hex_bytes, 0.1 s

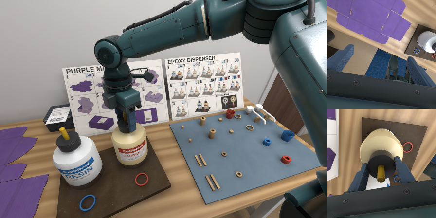R -113 301 338, -1 100 -1, 71 0 -71, 53. L -542 65 133, 0 100 0, 88 0 47, 110. Base. Head -19 36. Camera 488, 0 59 80, 100 0 0

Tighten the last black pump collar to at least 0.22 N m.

800800800806801A55934800800800800800800000800800800800800
